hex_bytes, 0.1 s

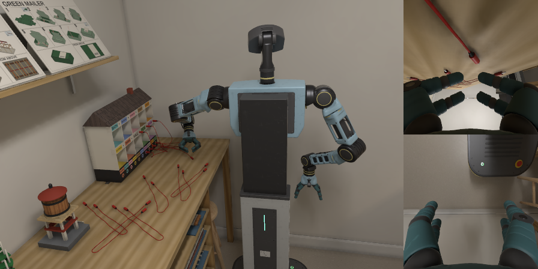R 511 1022 1560, 0 100 0, -96 0 27, 112, tips 19 -66 131, 19 66 131, -19 66 131, -19 -66 131. L -136 794 1751, 1 69 -72, 100 0 2, 20, tips 19 18 108, 19 -18 108, -19 -17 108, -19 17 109. Base. Camera 1681, -3 36 93, 100 8 0

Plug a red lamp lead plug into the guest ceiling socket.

8008008008008008000008008008008008008008008008008008008008458038387EA7F47F3DE78007DD7F88008317ED8008367EB8007CA7EB800800800
